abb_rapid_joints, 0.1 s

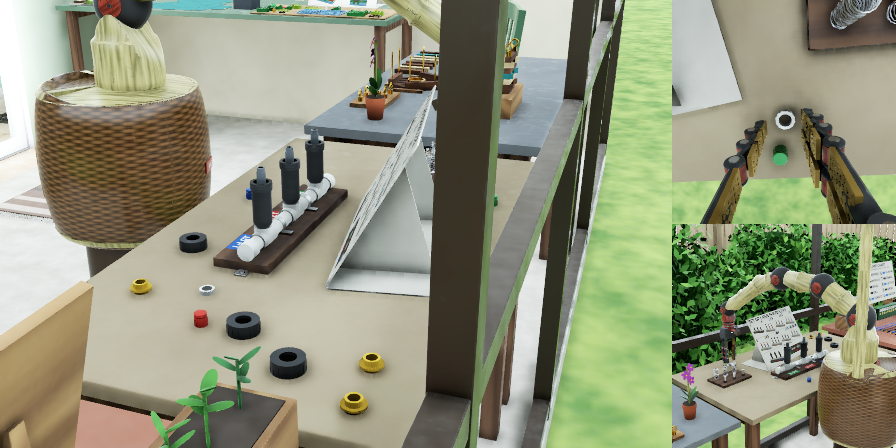R joints 9 60 17 48 0 55 7, 808 -125 47, 0 0 -100, 28 96 0, 42. Torso joints 274. Base. Camera 651 -1793 633, -8 92 -38, 100 8 -1
MoveAbsJ [9.1,60.1,16.9,47.7,-0.1,55.1,7.1], vmax, fine, tool0;
g_MoveTo 41.7;
Set_torso [274.4];
Set_base [0.0,0.0,0.0];

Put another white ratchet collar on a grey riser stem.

MoveAbsJ [9.1,60.5,16.9,47.5,-0.1,54.8,7.1], vmax, fine, tool0;
Set_base [0.0,0.1,0.0];
